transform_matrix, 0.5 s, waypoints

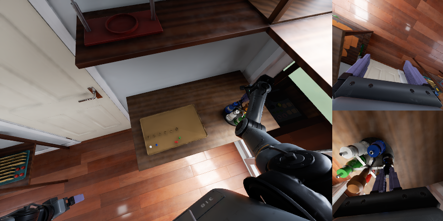R 290 -757 163, 0 0 -100, 88 -47 1, 14. L 301 437 251, 0 0 -100, 0 100 0, 94. Base. Head -31 66. Camera 211 -31 942, 35 -22 -91, -52 -85 0
right matrix: 0.473 0.881 0.004 0.290 0.881 -0.473 -0.005 -0.757 -0.002 0.006 -1.000 0.163; gripper: 0.014
left matrix: -1.000 0.001 0.000 0.301 0.001 1.000 0.000 0.437 0.000 0.000 -1.000 0.251; gripper: 0.094
base: 0.000 0.000 0.000
head: -0.548 1.144

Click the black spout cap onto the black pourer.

right matrix: 0.473 0.881 0.001 0.291 0.881 -0.473 0.000 -0.758 0.001 0.001 -1.000 0.171; gripper: 0.000
left matrix: -1.000 0.001 0.000 0.301 0.001 1.000 0.000 0.438 0.000 0.000 -1.000 0.252
head: -0.546 1.144
